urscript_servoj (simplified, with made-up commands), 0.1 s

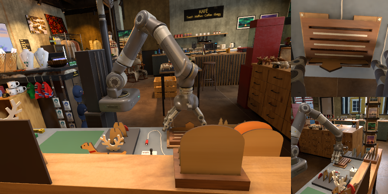R joints -11 30 -43 114 13 55 110, 499 -203 54, 0 0 -100, -99 -12 0, 152, tips 0 -91 176, 30 107 170, 0 89 179, -30 106 170. Torso joints 728. Base. Camera 504 -911 454, -26 91 -32, 97 25 -8
servoj([-0.1955, 0.5221, -0.7575, 1.9914, 0.2323, 0.9546, 1.9254])
rq_move(0)
set_thumb([0.000, -0.091, 0.176])
set_index([0.030, 0.107, 0.170])
set_middle([0.000, 0.089, 0.179])
set_ring([-0.030, 0.106, 0.170])
set_torso([0.728])
set_base([0.000, 0.000, 0.0000])

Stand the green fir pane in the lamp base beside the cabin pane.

set_thumb([0.000, -0.092, 0.176])
set_index([0.030, 0.122, 0.159])
set_middle([0.000, 0.090, 0.179])
set_ring([-0.030, 0.120, 0.160])
set_base([0.000, 0.000, -0.0001])
